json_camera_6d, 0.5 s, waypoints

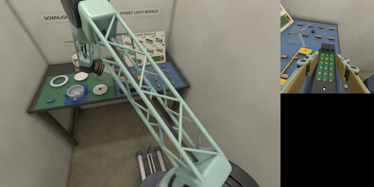R -74 -102 987, 81 25 53, 20 73 -66, 58. Camera 755, 0 -67 -74
{"arm": {"position": [-0.074, -0.102, 0.987], "rotation": [0.548, -0.638, -0.541, 0.200, 0.728, -0.655], "gripper": 0.058}}

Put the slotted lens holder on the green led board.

{"arm": {"position": [-0.074, -0.096, 0.995], "rotation": [0.548, -0.638, -0.541, 0.203, 0.729, -0.654], "gripper": 0.048}}
